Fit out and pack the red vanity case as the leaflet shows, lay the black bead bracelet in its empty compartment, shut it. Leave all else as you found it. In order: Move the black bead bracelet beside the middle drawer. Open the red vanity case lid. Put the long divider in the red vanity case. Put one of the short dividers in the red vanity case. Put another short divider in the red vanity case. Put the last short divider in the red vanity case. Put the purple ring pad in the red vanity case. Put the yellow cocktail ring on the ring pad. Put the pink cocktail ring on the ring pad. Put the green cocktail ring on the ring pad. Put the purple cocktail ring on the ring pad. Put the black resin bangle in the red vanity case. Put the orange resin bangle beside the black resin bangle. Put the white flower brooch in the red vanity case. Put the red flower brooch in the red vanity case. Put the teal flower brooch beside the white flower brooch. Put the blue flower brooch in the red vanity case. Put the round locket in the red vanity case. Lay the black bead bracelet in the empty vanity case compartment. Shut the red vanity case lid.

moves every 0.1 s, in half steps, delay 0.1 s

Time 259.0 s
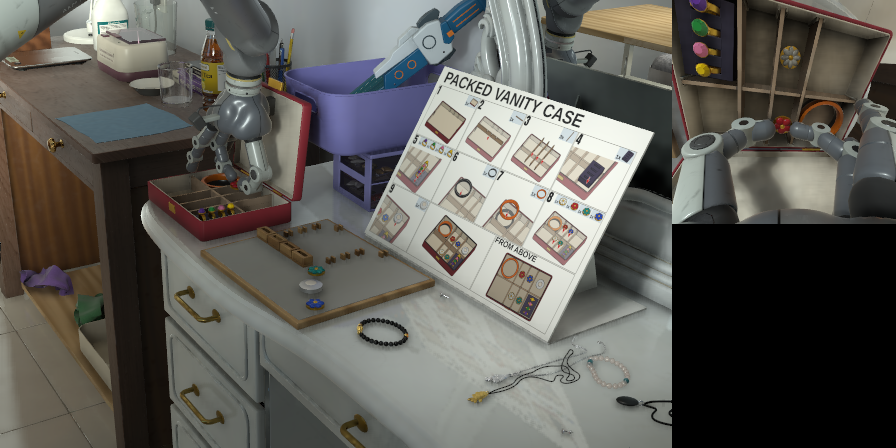C523 R458644632490599512438485577017t500477658i530600674m500518660r470601674e440525542

hold
hold
Rt500502499m500497499
Rt500501500m500499500
Rt500498500m500501500
Rt500497500m500503500
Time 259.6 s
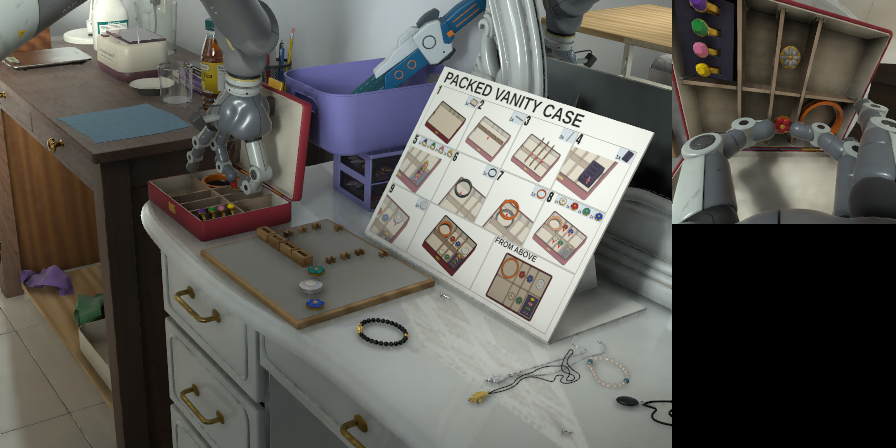C523 R458644632490599512438485577017t500477658i530600674m500518661r470601674e440525542

Rt500495500m500505500
Rt500497500i500511493m500506500r500511494
Ri500516490r500516490
Rt500500499i500516490r500516489
Ri500513491r500513490
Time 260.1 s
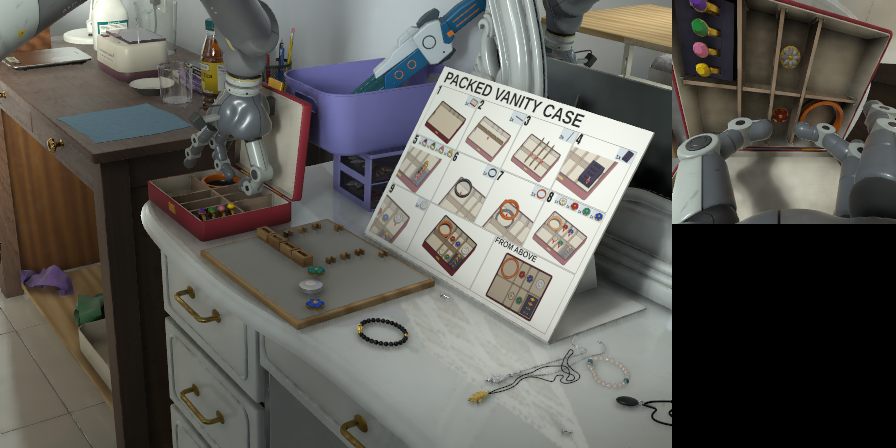C523 R458644632490599512438485577027t500473658i530611667m500524661r470612667e440525542

Ri500510492r500509492
Ri500507494r500506495
Rr500504497
Ri500502498
hold
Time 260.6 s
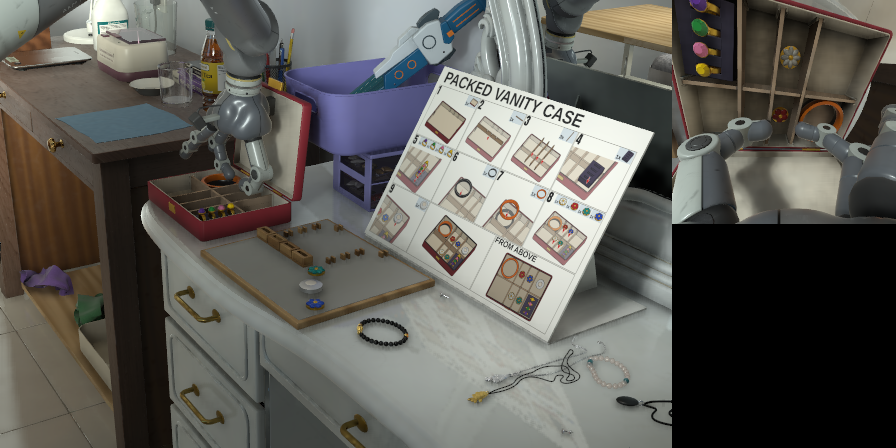C523 R458644632490599512438485577027t500473657i530624658m500524661r470625657e440525542

R499490498m500500499
R496470498
R485446489
R465428473
R462430448
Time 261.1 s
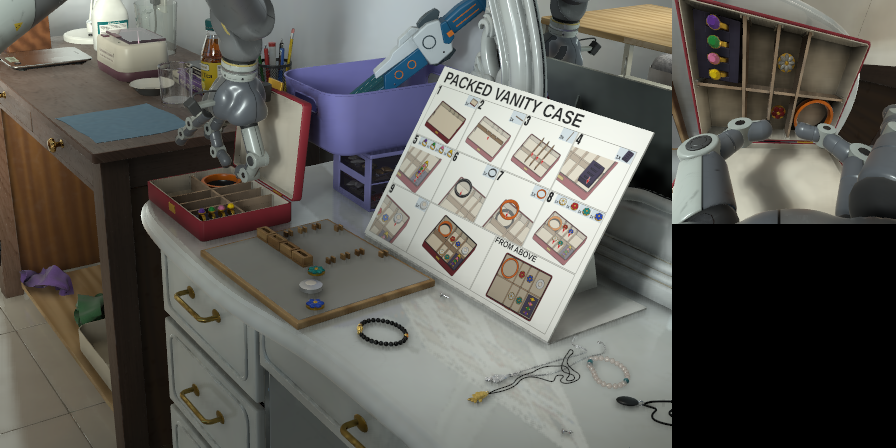C523 R454633629491599512438484577027t500473657i530624657m500524660r470625657e437516537

R486450413e499430428
R514474389498508501500e505438419
R534490380497526502500
R539500384494544502500
R542502394493562500500
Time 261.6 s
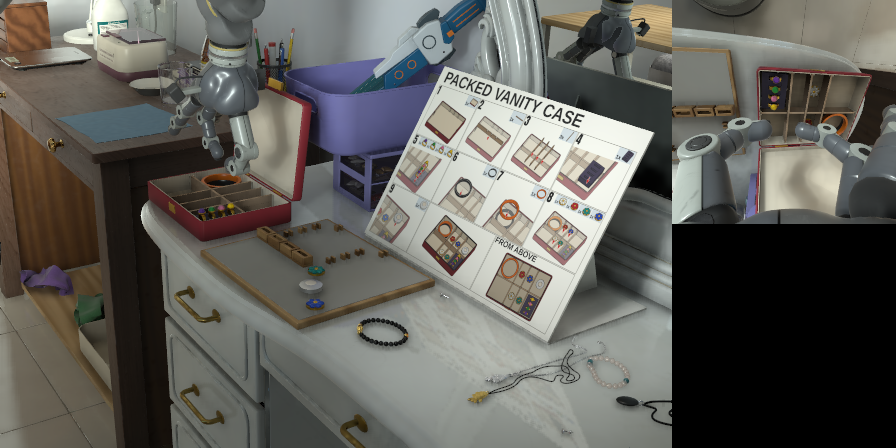C523 R457626600493599513454486588027t500473657i530624657m500524660r470625657e436498517

R545502406492574498500
R552502416491578501500
R561502422491576501500
R567502425491576501500
R568500429492576503500
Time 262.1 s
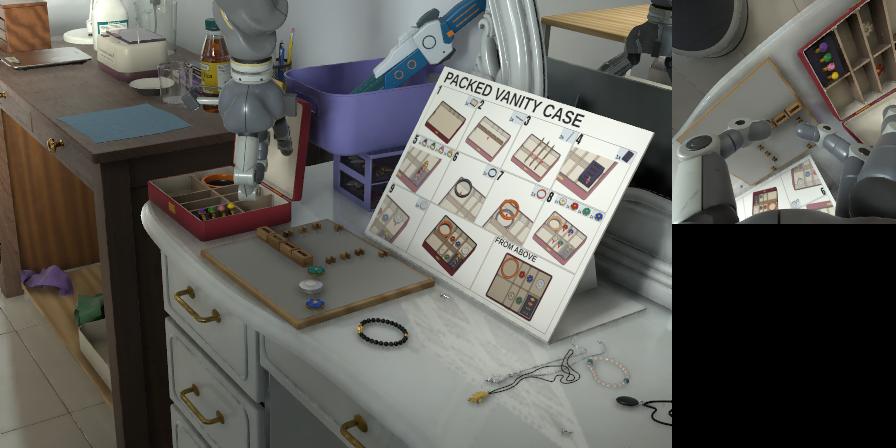C523 R471627579500600508518492598027t500473657i530624657m500524660r470625657e431492512

R572500432492576503500
R575506432492574503500
R571514434492572503500
R558528446492558503500
R530548472497532502500
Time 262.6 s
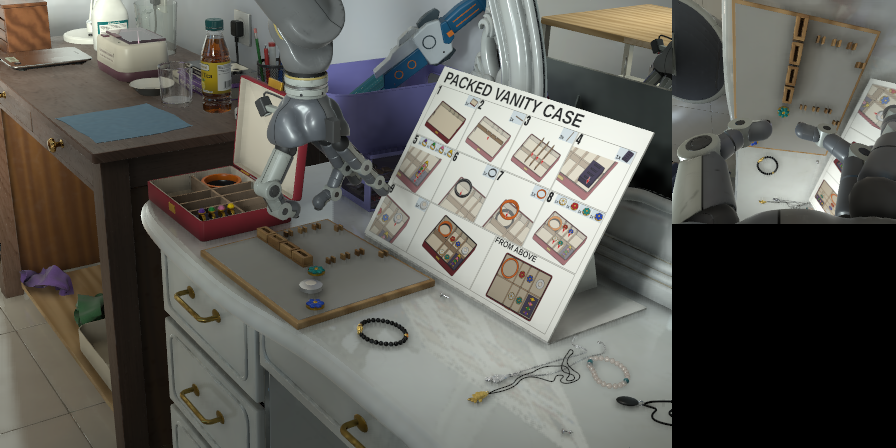C523 R491629560500600501579499561027t500473657i530624657m500524660r470625657e433494511

R510550490499510498500
R502526499
hold
R498498501500500500500
hold
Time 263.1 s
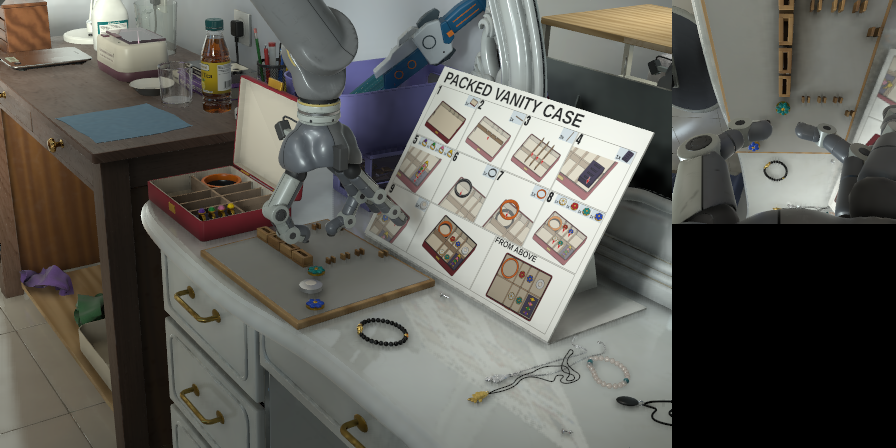C523 R494637558500600500584500554027t500473657i530624657m500524660r470625657e438499514

hold
hold
hold
hold
hold
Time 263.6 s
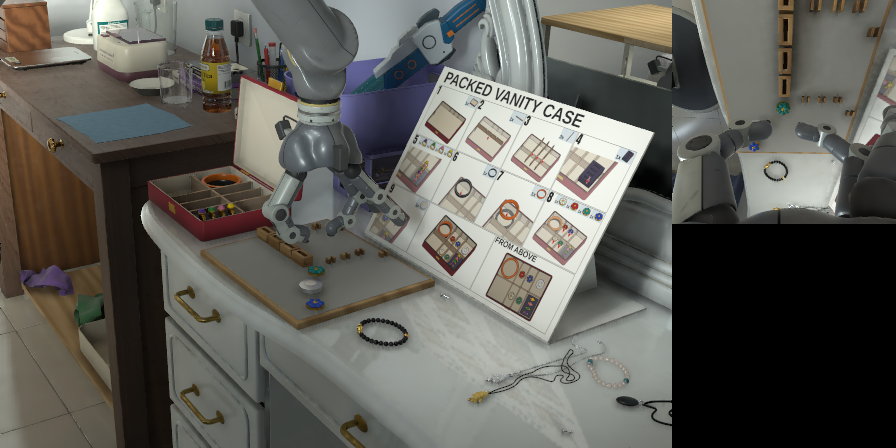C523 R494637558500600500584500553027t500473657i530624657m500524660r470625657e438499514

hold
hold
hold
hold
hold
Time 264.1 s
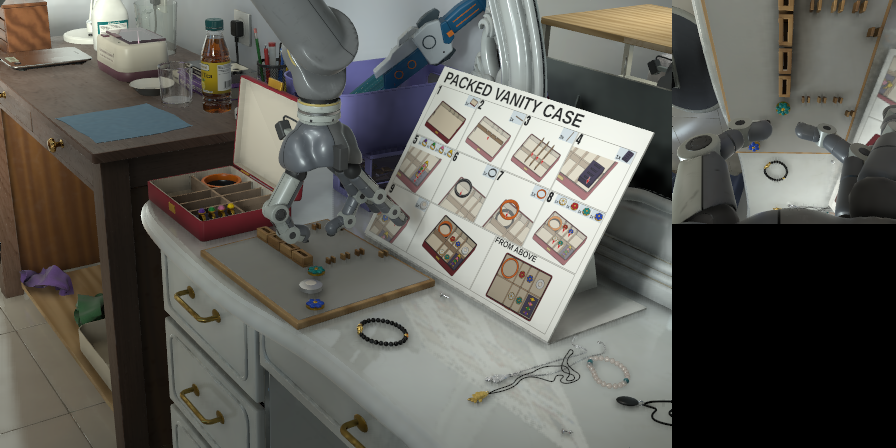C523 R494637558500600500584500554027t500473657i530624657m500524660r470625657e438499514

R500522500
R500544500
R500552500
R498546501
R500532500
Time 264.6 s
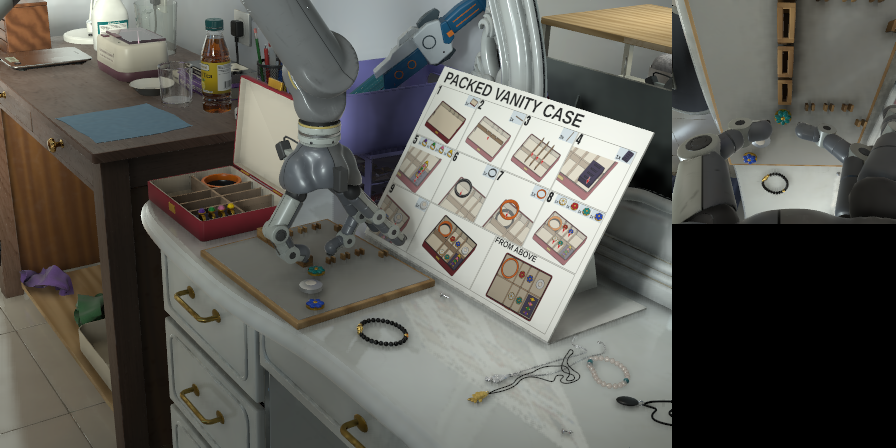C523 R494646558499600500584501554027t500473657i530624657m500524660r470625657e441503516

R500520500
R500510500
hold
hold
hold
hold
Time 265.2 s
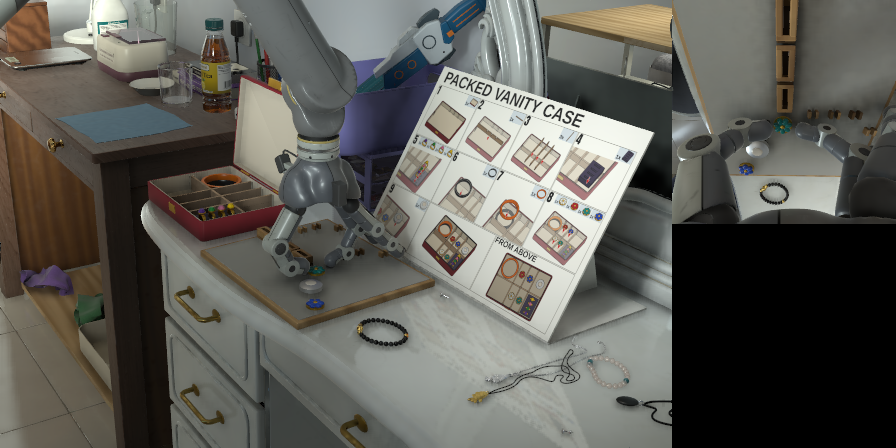C523 R494650558500600500584500554027t500473657i530624657m500524660r470625657e443506518

hold
hold
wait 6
Rt500503500m500497500
Rt500505500m500495500
hold
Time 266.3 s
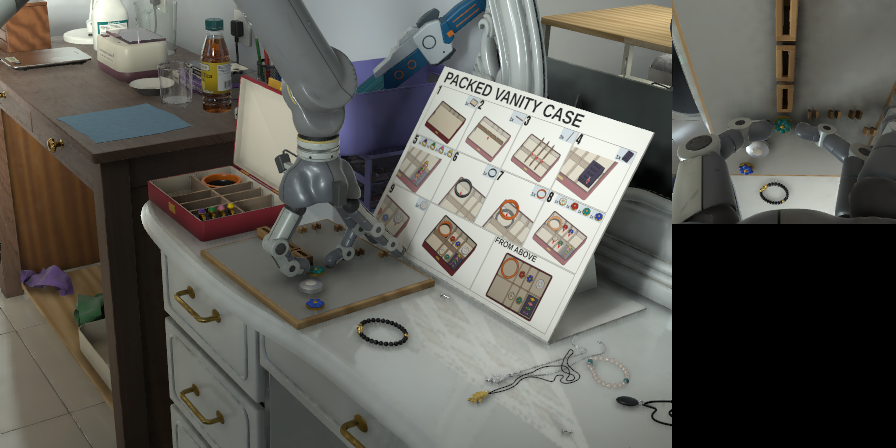C523 R494650558500600500584500554027t500474657i530624657m500524660r470625657e443506518

Rt500504500m500495500
Rm500495500
Rt500499500m500499500
Rt500500499i500499501m500498498r500499501
Rt500501498i500494505m500496497r500495504
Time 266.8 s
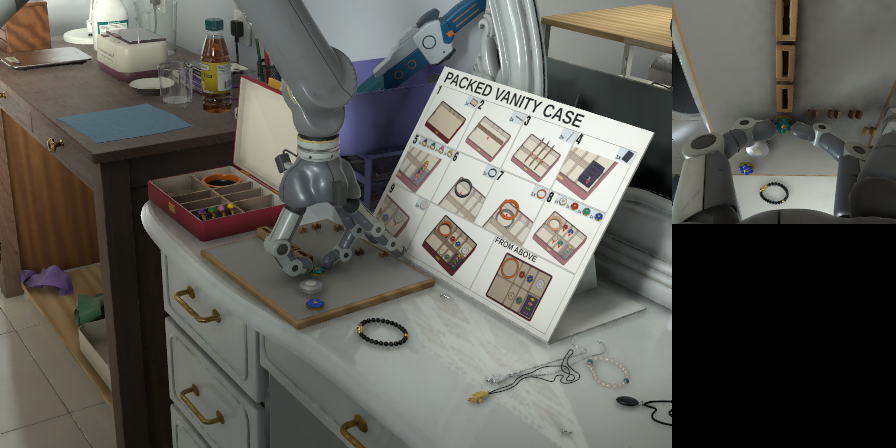C523 R494650558500600500584500554018t500478658i530624657m500519661r470625657e443506518

Ri500493506r500492507
Rt500503499i500492506m500495499r500492507
Ri500492506r500492506
Ri500492506
Rt500504499i500492505m500495498r500495504
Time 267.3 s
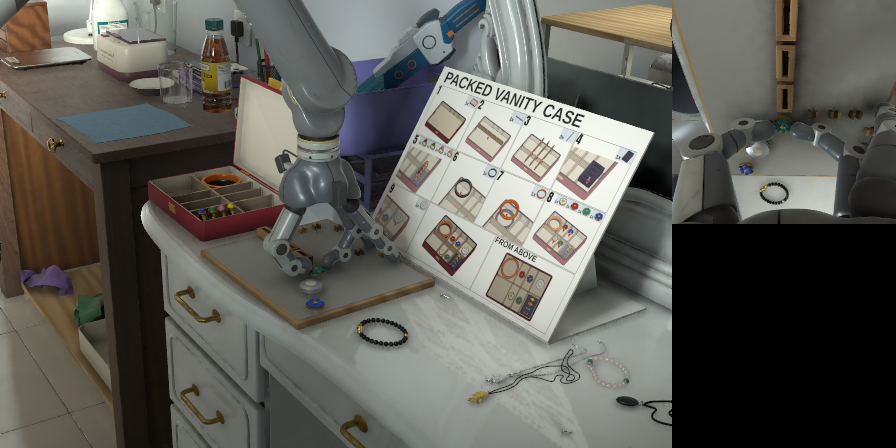C523 R494650558500600500584500554018t500477658i530614665m500518660r470615665e443506518

Ri500492505r500493505
R499502498i500492505
R499500498i500493505r500497502
R499494498i500493504
R499488498i500492505r500498501
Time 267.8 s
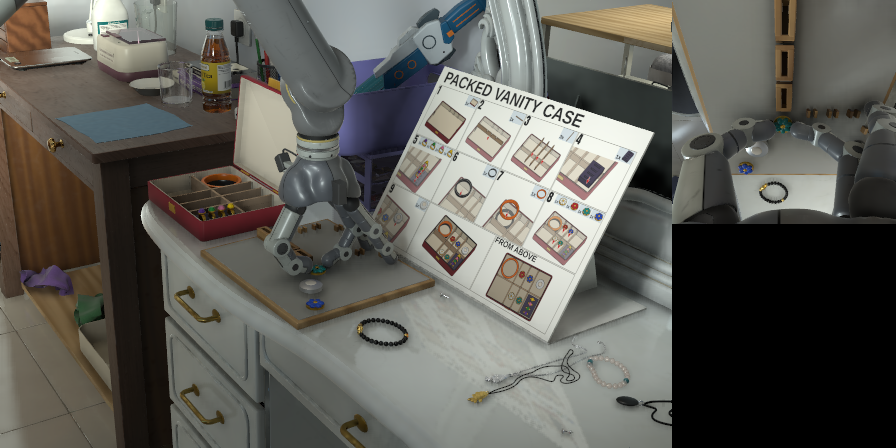C523 R494649558501600500584499553017t500477658i530608670m500518660r470610669e443505517

R499484498
R500478500i500496502r500498501
R500466500r500497502
R500456500
R500448500r500497502
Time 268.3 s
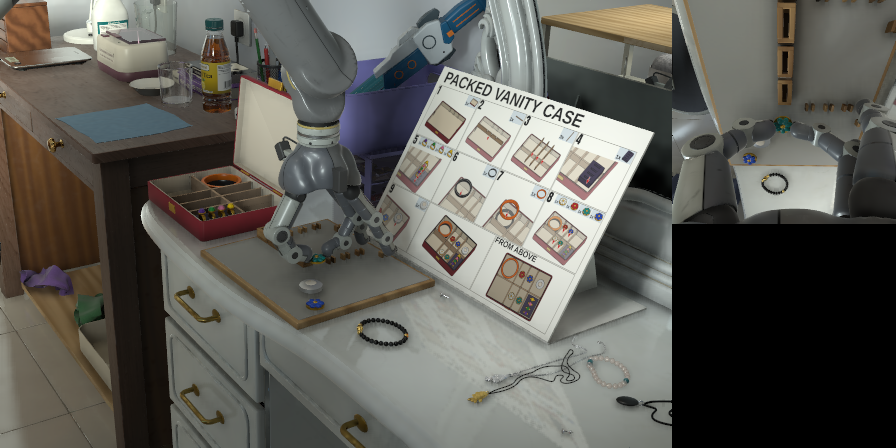C523 R494642558500600500584500553017t500477658i530600674m500518660r470607671e439501515

R500452500
R500474500
R498494501
R501500502
hold
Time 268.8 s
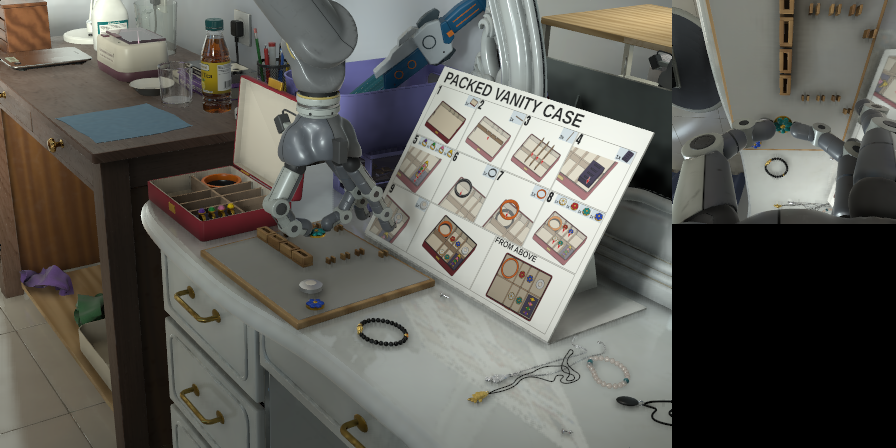C523 R494634558500600500584500554017t500477658i530600674m500518660r470605672e437497514

hold
hold
hold
hold
hold
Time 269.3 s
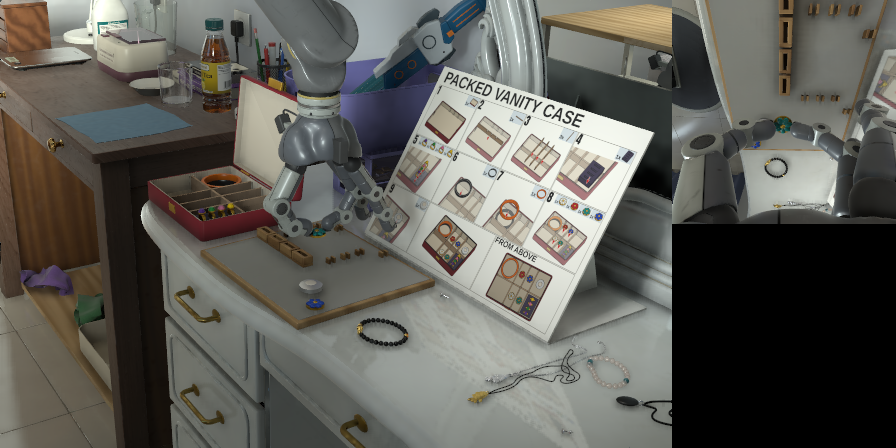C523 R494634558500600500584500554017t500477658i530600674m500518660r470605672e437497514

hold
hold
hold
hold
hold
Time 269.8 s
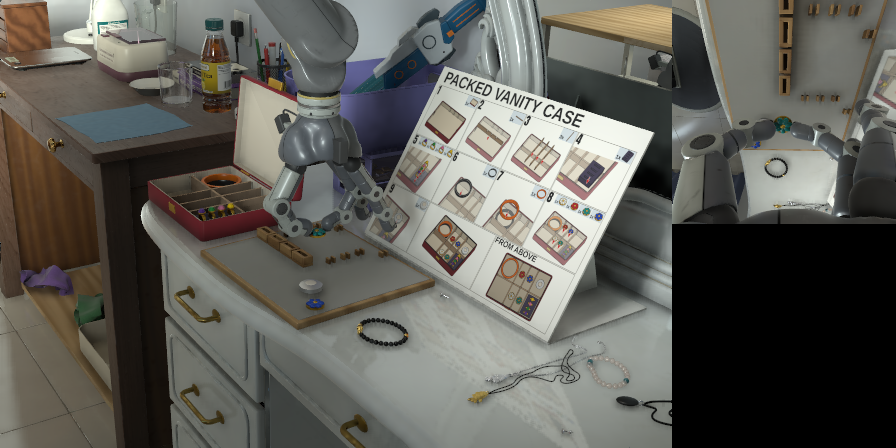C523 R494634558500600500584500554017t500477658i530600674m500518660r470605672e437497514

hold
hold
R497500502500496500500
R487498513500480500500
R478498527500462500500
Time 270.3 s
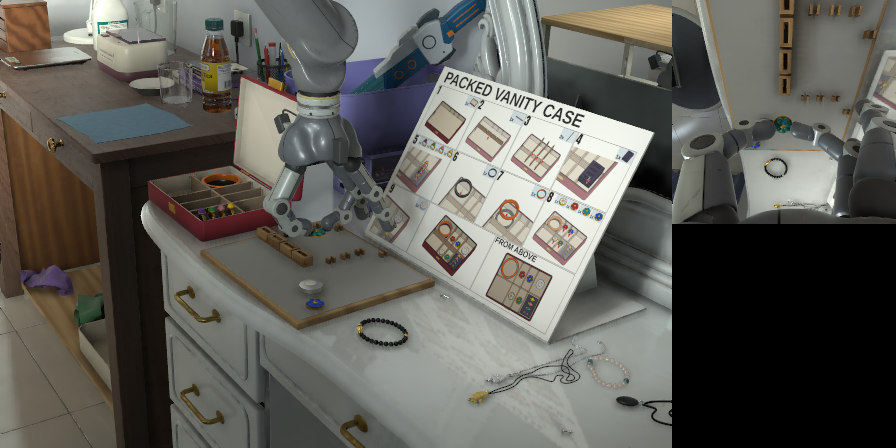C523 R493634558500600500583500556017t500477658i530600674m500518660r470605672e437497514

R469498536500448500500
R465498541500442500500
R465498541500442500500
R463498542500442500500
R463498542500442500500
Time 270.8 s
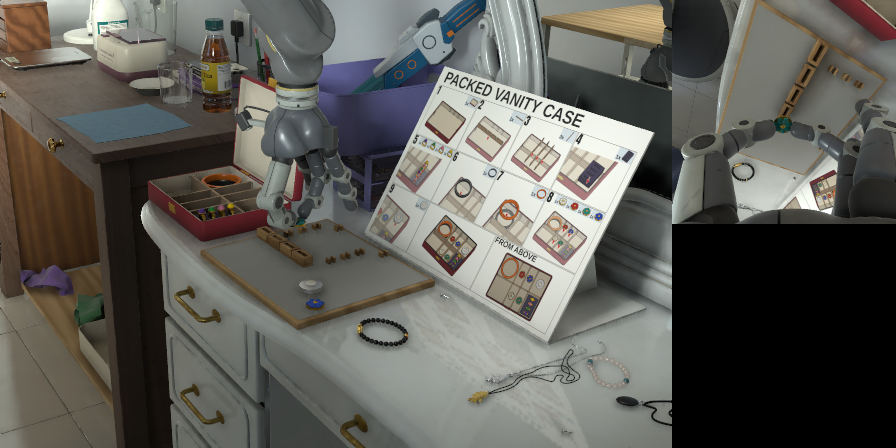C523 R485634568500600500549500587017t500477658i530600674m500518660r470605672e436497515

R465498541500442500500
R465498541500444500500
R465498541500444500500
R465500541500442500500
R463500542501442502500
